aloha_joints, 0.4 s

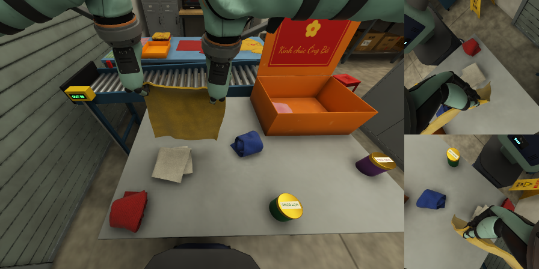R joints 133 49 -88 96 145 -99 -64, 518 -42 276, 71 -7 -70, -68 19 -71, 0, tips 13 36 105, 19 45 106, 4 42 105. L joints 118 62 -67 101 153 -128 -55, 516 149 297, 69 12 -72, 70 13 70, 0, tips 10 -33 105, 18 -37 104, 3 -41 107. Torso joints 150. Base. Head 0 36. Camera 212 1 475, 64 0 -77, 0 -100 0
[2.066, 1.074, -1.171, 1.769, 2.675, -2.232, -0.962, 0.00, 0.010, -0.033, 0.105, 0.018, -0.037, 0.104, 0.003, -0.041, 0.107, 2.329, 0.853, -1.527, 1.676, 2.530, -1.737, -1.122, 0.00, 0.013, 0.036, 0.105, 0.019, 0.045, 0.106, 0.004, 0.042, 0.105, 0.150, 0.000, 0.000, 0.000, 0.001, 0.621]

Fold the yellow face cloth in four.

[2.025, 1.097, -1.151, 1.839, 2.654, -2.211, -0.988, 0.00, 0.019, -0.073, 0.079, 0.014, -0.014, 0.088, 0.005, -0.024, 0.096, 2.351, 0.835, -1.534, 1.656, 2.614, -1.842, -1.186, 0.00, 0.020, 0.080, 0.077, 0.014, 0.015, 0.088, 0.005, 0.028, 0.097, 0.150, 0.000, 0.000, 0.000, 0.001, 0.621]
